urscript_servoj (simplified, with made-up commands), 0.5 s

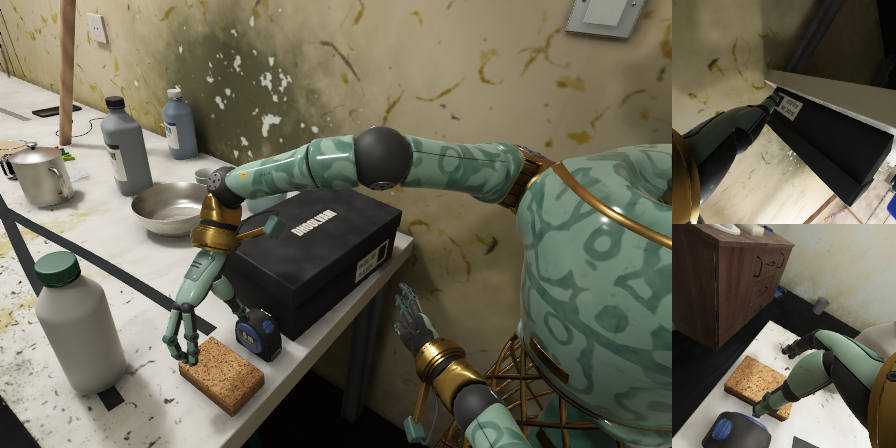R joints 106 -5 -46 59 -88 74 101, 502 -185 827, -21 25 -94, 84 54 -4, 76, tips 13 -5 105, 17 82 106, 4 84 105. L joints 75 10 58 111 -65 31 -150, 279 -173 830, 62 -78 7, 75 62 23, 24, tips 47 -87 62, 22 -119 83, 4 -128 85. Torso joints 582. Camera 496 181 1235, -32 -78 -54, -94 34 7
right: servoj([1.8479, -0.0916, -0.8048, 1.0342, -1.5372, 1.2982, 1.7612])
right: rq_move(15)
right: set_thumb([0.013, -0.005, 0.105])
right: set_index([0.017, 0.082, 0.106])
right: set_middle([0.004, 0.084, 0.105])
left: servoj([1.3109, 0.1705, 1.0185, 1.9355, -1.1380, 0.5327, -2.6201])
left: rq_move(180)
left: set_thumb([0.047, -0.087, 0.062])
left: set_index([0.022, -0.119, 0.083])
left: set_middle([0.004, -0.128, 0.085])
set_torso([0.582])

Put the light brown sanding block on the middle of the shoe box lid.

right: servoj([1.7998, -0.0909, -0.7730, 0.9870, -1.5099, 1.2807, 1.6898])
right: set_thumb([0.013, -0.005, 0.104])
right: set_index([0.018, 0.084, 0.106])
right: set_middle([0.004, 0.085, 0.105])
left: servoj([1.3106, 0.1706, 1.0186, 1.9354, -1.1390, 0.5326, -2.6197])
left: rq_move(179)
left: set_thumb([0.047, -0.088, 0.062])
left: set_index([0.023, -0.121, 0.080])
left: set_middle([0.004, -0.129, 0.085])
